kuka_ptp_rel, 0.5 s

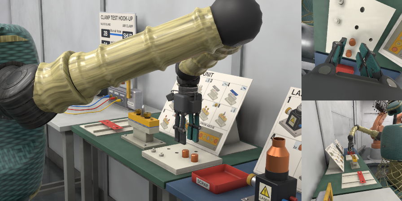R joints 128 52 47 123 104 68 -21, 614 -240 94, 0 1 -100, 99 -17 -1, 39. Torso joints 575. Camera -412 -1201 520, 65 73 -21, 74 -67 0

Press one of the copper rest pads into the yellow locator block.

PTP_REL {A1 -0.01, A2 0.30, A3 -0.21, A4 0.07, A5 -0.23, A6 -0.05, A7 -0.17}
